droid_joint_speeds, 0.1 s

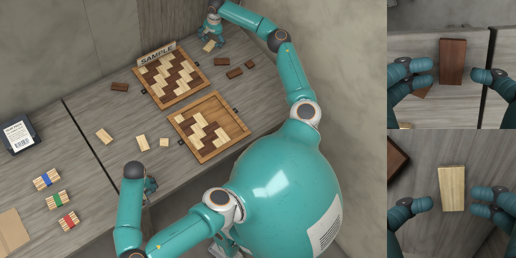R joints 115 65 -81 53 99 -90 5, 660 -372 33, 0 0 -100, 99 15 0, 43, tips 0 -31 130, 12 30 131, -12 30 131. L joints 105 114 -75 136 -78 79 119, 359 347 26, 0 0 -100, 31 95 0, 44, tips 0 31 130, 12 -30 131, -12 -30 131. Torso joints 344. Base. Camera -52 590 1423, 29 -37 -88, -72 -69 5

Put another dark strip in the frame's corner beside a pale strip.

[0.00, 0.00, 0.00, 0.00, 0.00, 0.00, 0.00, 0.65, 0.000, 0.000, 0.000, 0.000, 0.000, 0.000, 0.000, 0.000, 0.000, -0.11, -0.03, -0.06, 0.02, -0.13, -0.13, 0.03, 0.71, 0.000, -0.017, 0.000, 0.000, 0.000, 0.000, 0.000, 0.000, 0.000, 0.000, 0.000, 0.000, 0.00]
